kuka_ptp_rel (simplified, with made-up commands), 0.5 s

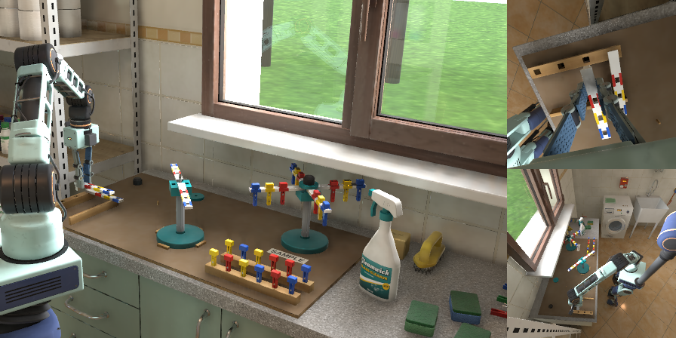R joints -65 46 -14 76 12 59 119, 358 503 1000, 0 1 -100, 94 35 0, 19. Torso joints 431. Base. Camera -347 -1251 1695, 59 74 -33, 79 -61 4

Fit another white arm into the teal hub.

PTP_REL {A1 7.43, A2 -11.68, A3 0.42, A4 8.09, A5 -3.05, A6 3.38, A7 -16.41}
GRIP(0.1)
